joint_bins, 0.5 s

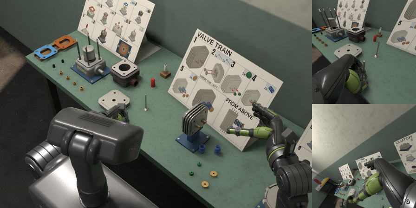R joints 53 30 6 123 79 -89 86, 424 -142 401, 3 97 -22, 100 -3 0, 96, tips 15 -12 123, 21 106 124, 4 106 125, -13 107 122, -28 104 102. L joints 0 13 16 129 10 -83 57, 451 330 12, 46 -35 -82, -61 -79 0, 0, tips 18 -36 106, 20 -53 108, 6 -43 68, -10 -40 61, -21 -40 55. Torso joints 374. Base. Camera -231 -403 1127, 53 46 -71, 65 -76 0

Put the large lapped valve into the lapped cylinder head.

128 128 128 128 128 128 128 255 128 128 128 128 128 128 128 128 128 128 128 128 128 128 128 140 134 116 126 115 105 127 0 128 127 128 128 128 128 128 128 126 128 128 127 127 127 126 128 128 128 128
